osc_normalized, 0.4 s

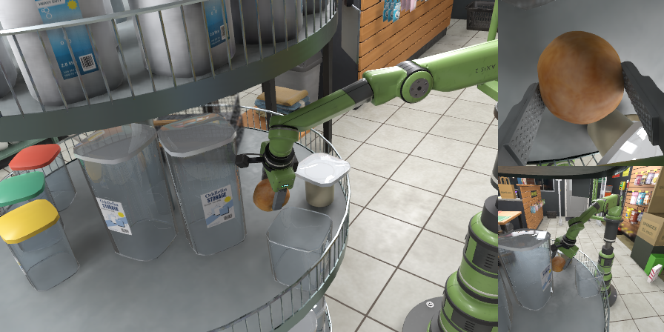R 622 -19 102, 12 -37 -92, 15 -91 39, 74. Camera 700 801 716, -3 -84 -54, -99 10 -10

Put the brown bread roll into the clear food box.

[-0.050, 0.343, 0.400, 0.133, 0.014, 0.008, -0.42]
